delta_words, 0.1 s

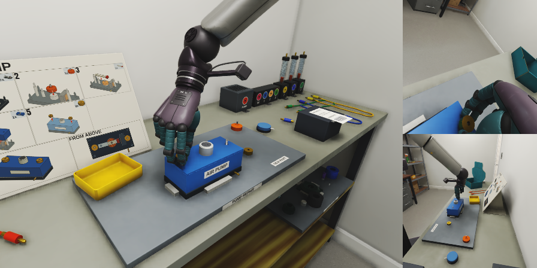R -26 271 443, -1 100 1, -37 0 -93, 18, tips 15 30 125, 24 62 125, 6 63 125, -10 41 61, -22 40 55. Camera 369, 2 45 90, 100 -5 0

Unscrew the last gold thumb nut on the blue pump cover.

R left 1 up 1 tipnear 1 ccw 25 tipright 1 close 15t500505499i500498500m500497499r500500500l501499500
